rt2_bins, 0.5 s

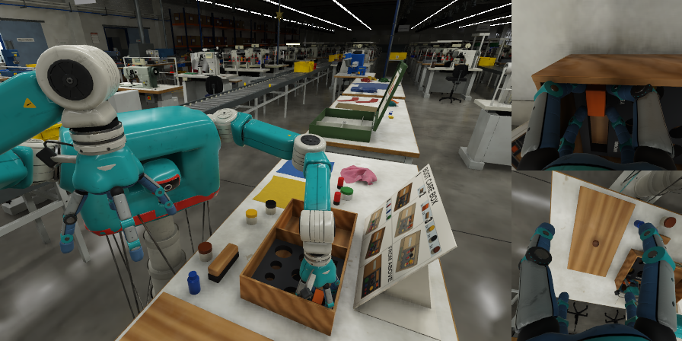R 461 -147 370, 0 0 -100, 0 100 0, 126, tips 0 -73 123, 72 0 123, 0 72 123, -72 0 123. L 567 212 50, 9 6 -99, -31 -95 -8, 38, tips 0 25 122, 27 0 122, 0 -26 123, -27 0 122. Base. Camera 841 -176 616, -73 53 -43, 59 81 -1

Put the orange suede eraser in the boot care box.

0 124 132 124 128 128 135 31 128 138 128 118 128 128 128 118 128 138 128 128 128 128 132 128 128 128 176 128 128 128 128 128 128 128 128 128 128 128 128 128 128 128
